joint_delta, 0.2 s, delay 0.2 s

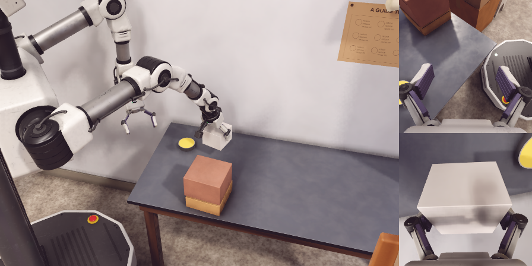R joints 100 -21 57 15 -22 -19, 711 -8 99, 31 16 -94, -47 88 0, 87. L joints 114 1 117 85 -52 -3, 428 82 168, -8 -80 -60, -99 11 0, 96. Torso joints 507. Camera 30 -1159 1170, 36 69 -62, 88 -48 -2

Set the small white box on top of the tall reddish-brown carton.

R512499508509494494499 L500500500501500500500
